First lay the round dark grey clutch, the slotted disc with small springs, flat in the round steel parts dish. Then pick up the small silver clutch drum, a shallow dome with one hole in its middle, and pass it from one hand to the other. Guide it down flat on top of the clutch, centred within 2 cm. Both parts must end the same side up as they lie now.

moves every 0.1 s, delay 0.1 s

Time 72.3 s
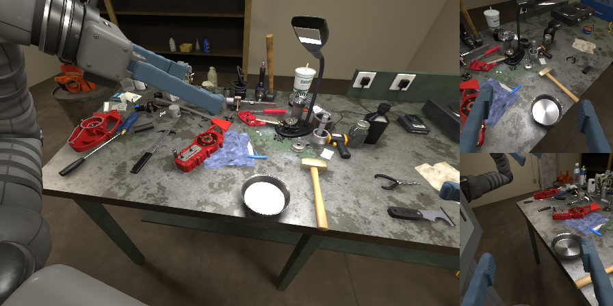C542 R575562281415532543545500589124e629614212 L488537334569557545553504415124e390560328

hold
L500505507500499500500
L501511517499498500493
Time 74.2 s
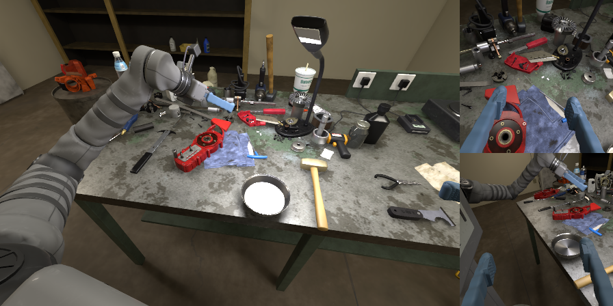C542 R575562281416532543545500589124e629614212 L493583405553563557573501431088e401587328

L505537557499493501500
L504536557500493501496
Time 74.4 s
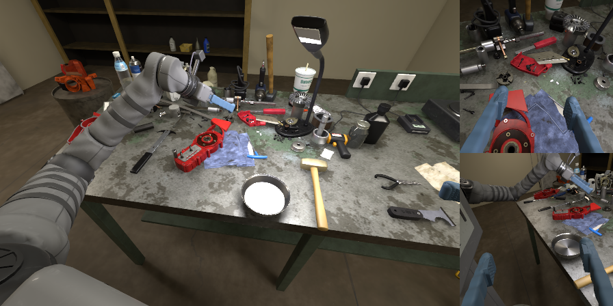C542 R575562281416532543545500589124e629614212 L494591417550564558576500435080e406589330

L505537557500493501500e530505512
L505538557500494500500e530501512
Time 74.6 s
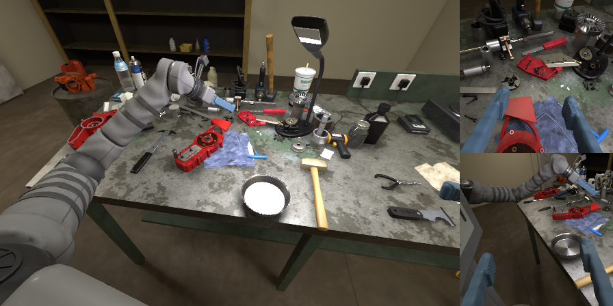C542 R575562281416532543545500589124e629614212 L495595425548565559578500437080e411590332

L505538555500494500500
L504538553499494500500
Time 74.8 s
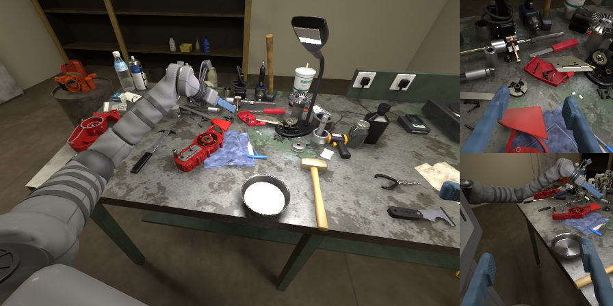C542 R575562281416532543545500589124e629614212 L495604436546565561580500440080e416590334

L504534546500495501500
L504529537500496501500
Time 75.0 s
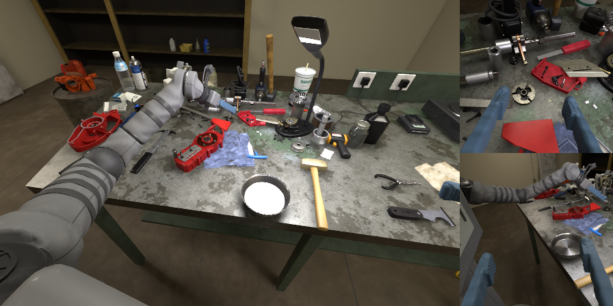C542 R575562281416532543545500589124e629614212 L496609443544566561581499442080e423590336

L503519525
hold
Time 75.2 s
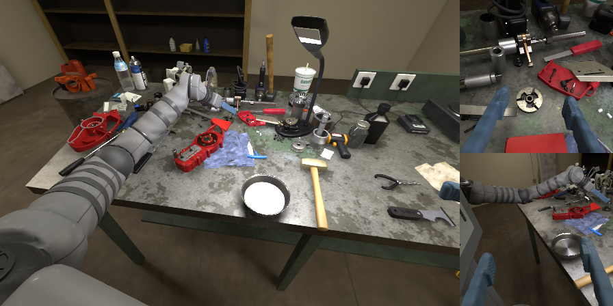C542 R575562281416532543545500589124e629614212 L496613448543566561582500443080e427590338

L501502505
hold
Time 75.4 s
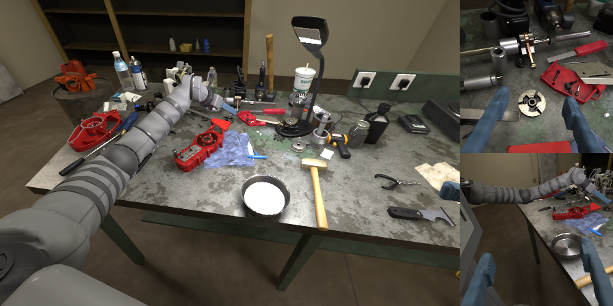C542 R575562281416532543545500589124e629614212 L496614449543566562582500443080e428590338

hold
hold
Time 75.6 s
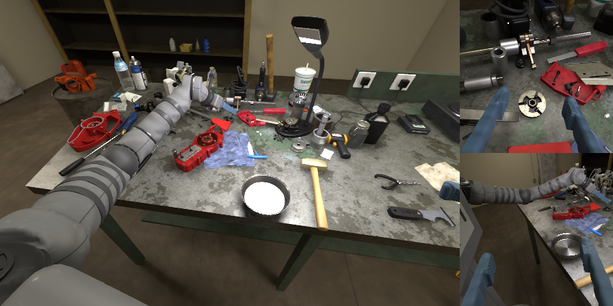C542 R575562281416532543545500589124e629614212 L497614449542566562583500444080e428590338

hold
L503508504
L505517508
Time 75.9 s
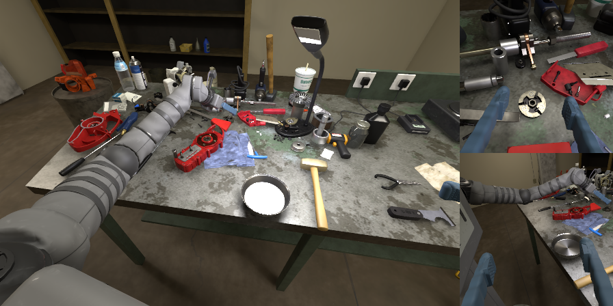C542 R575562281416532543545500589124e629614212 L497614449542566562583500444080e428590338

L508526513
L509530515
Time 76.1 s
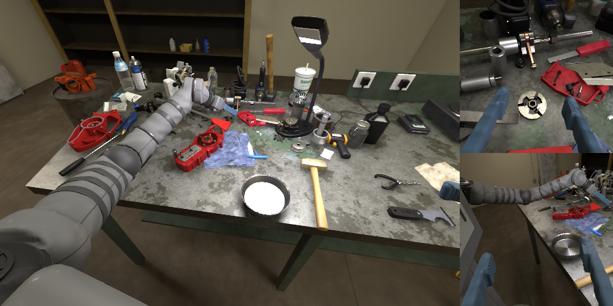C542 R575562281416532543545500589124e629614212 L498619452543566562582500443080e431591338

L509528513
L507524510
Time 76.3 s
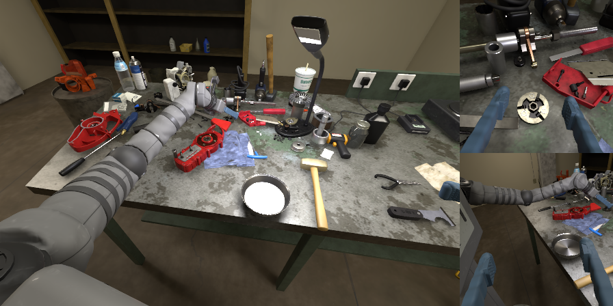C542 R575562281416532543545500589124e629614212 L500623454543566562582500443080e435591339

L505519507
L503516505
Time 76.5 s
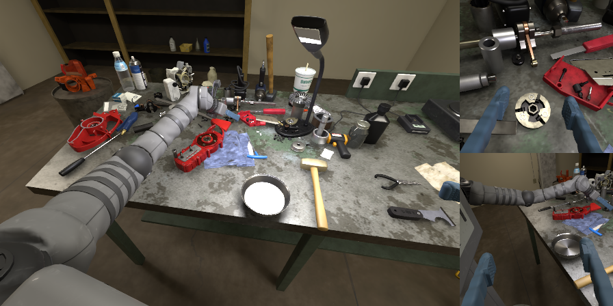C542 R575562281416532543545500589124e629614212 L500627455543566562582500443080e438592339

L502511502
L501506501
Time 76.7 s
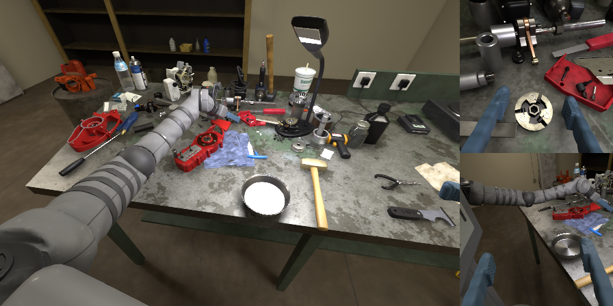C542 R575562281416532543545500589124e629614212 L501629456543566562582500443080e439592339

hold
L500500500500500500460
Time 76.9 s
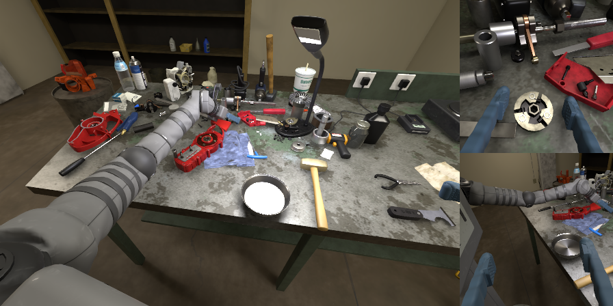C542 R575562281416532543545500589124e629614212 L501629456543566562582500443080e440592339

L500500500500500500460
L500500500500500500460
hold
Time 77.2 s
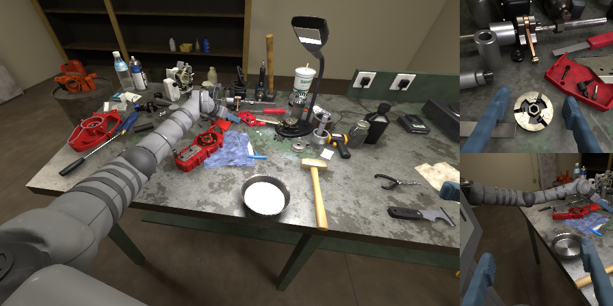C542 R575562281416532543545500589124e629614212 L501629456543566562582500443064e440592339

L500500500500500500460
L500500500500500500460
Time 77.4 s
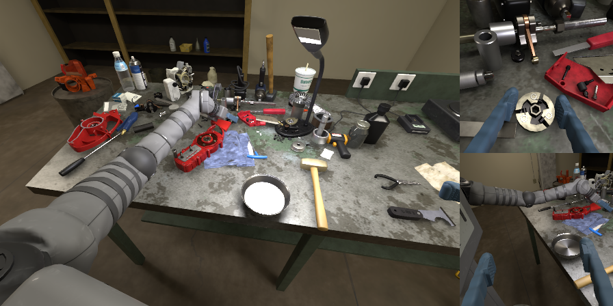C542 R575562281416532543545500589124e629614212 L501629456543566562583500443054e440592339

L500500500500500500490
L500500500500500500490
L500500500500500500490
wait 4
R498502513498505499496 L499487499
R495505528495511498492 L497473497
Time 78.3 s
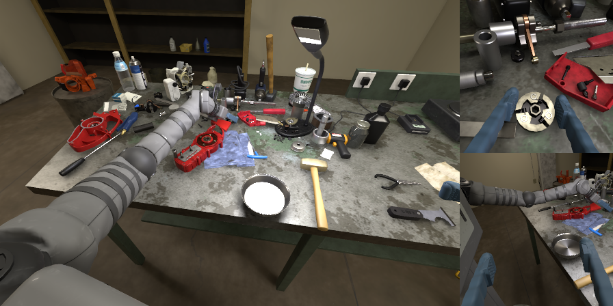C542 R575562281416532543545500589124e629613212 L501629456543566562583500443054e439592339

R492509546492517496500 L496453494
R491511558490522495487e515480525 L497444488500501500500
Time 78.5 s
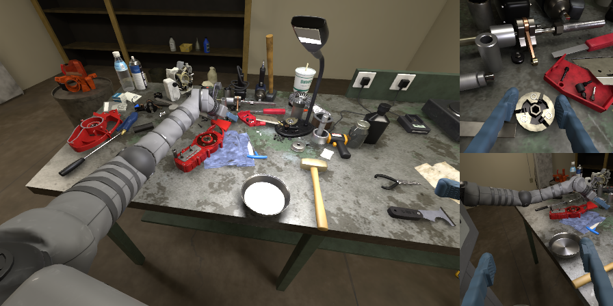C542 R573563289421536549554503584119e631612214 L500622455542566562583500444054e437590339

R491513565489525494500e517475533 L501444476500503500500
R490513568488527494495e516472541 L506453462500506500500
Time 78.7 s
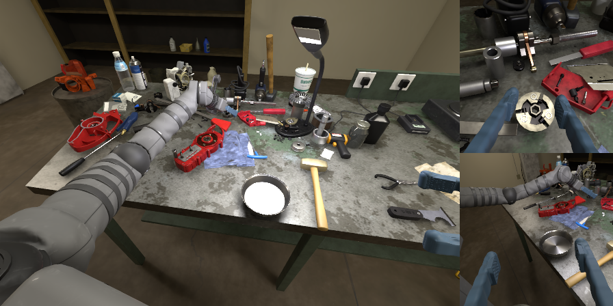C542 R572566300429542556565507576111e634607219 L500612452543565562582501443054e432587340

R491514568489528494500e513469548 L511470448499509500500
R491514569489528495495e509468556 L516485439499511500500
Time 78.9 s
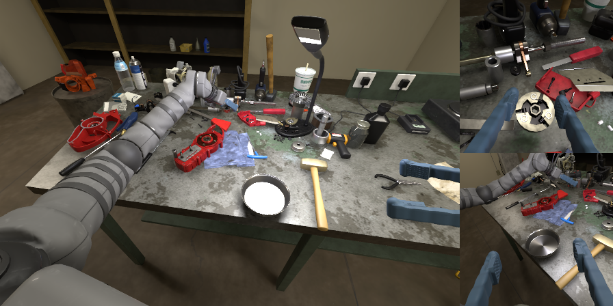C542 R570568311440549563576509565106e636602227 L501606444545565561580501440054e426587339

R492515568490528495500e502468562 L519495434499513500500
R492516568490529495494e495469567 L520499432499513499500
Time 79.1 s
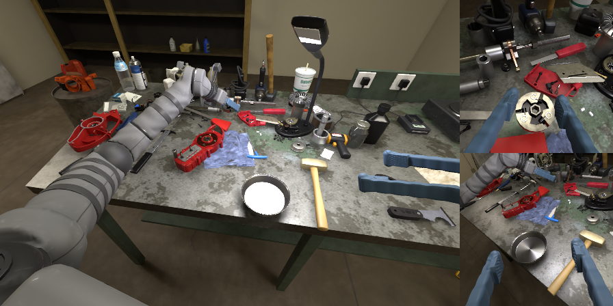C542 R568571323452555568585511551101e637597237 L505604433549566558576501435054e421589336

R493518567491529494500 L520500432499513499500
R493519567491529494492e488460565 L519501432499513499500
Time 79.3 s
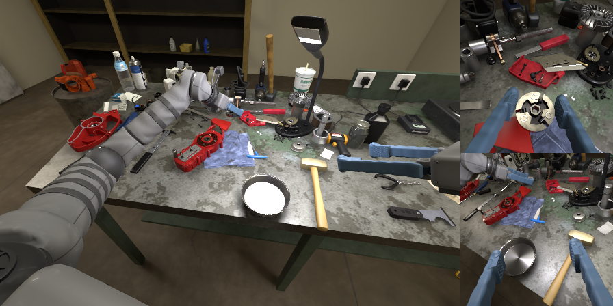C542 R567573331462560571591511540095e636592249 L507604425552565555572501431054e416592334

R494520566492528494500e488452559 L520501432499513500500
R496522565493528495493e486447555 L520501432499513500500
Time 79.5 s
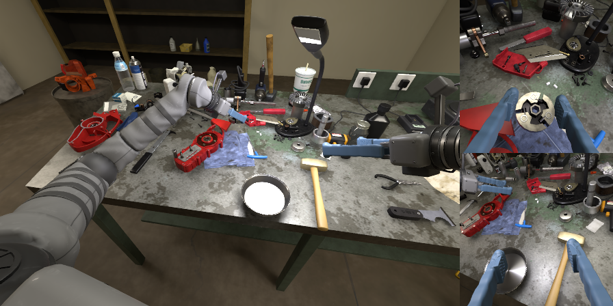C542 R566576343476565572597509524087e634584259 L510604413556565551567501426054e412593331

R497526564495527495500e485441549 L520500432499513500500
R500530562498527495500e484433543 L519500432499513500500
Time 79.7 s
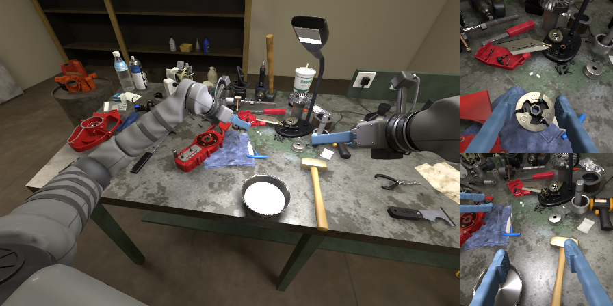C542 R565581356493569572600507504080e631575268 L514604399560566546560501420054e410594329

R504536557503525494500e484425535 L519500433499513500500
R508541552507524495500e479421531 L519500434499513500500
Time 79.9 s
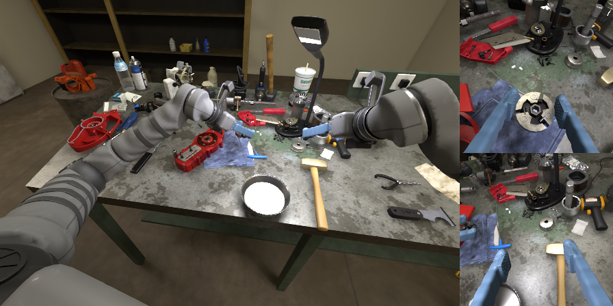C542 R565586364503570572600504492080e628563275 L517604390562566543556501417054e407595328

R511545548510521495500e469422531 L519500434500512500500
R512546548511520496500e454430536 L519500433500512499500
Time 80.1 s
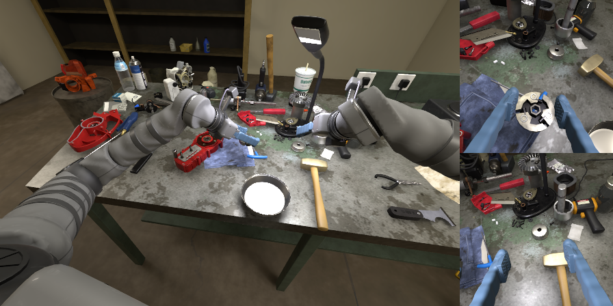C542 R567595375518565574597501476080e624550280 L521604377565566537549501413054e407596327

R511545549510517496500e442449540 L519502432499512499500
R508541550509515496500e437473541 L519505433499513499500
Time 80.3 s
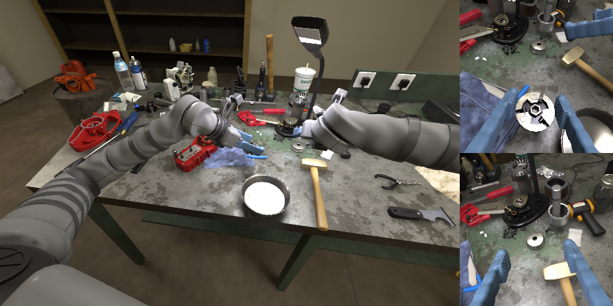C542 R568603383528560575594500465080e615540286 L524605365568565533543501410054e406598326

R504533544507512497500e445494534 L518512436499512500500
R501525536505509498500e456507526 L517519440500511500500
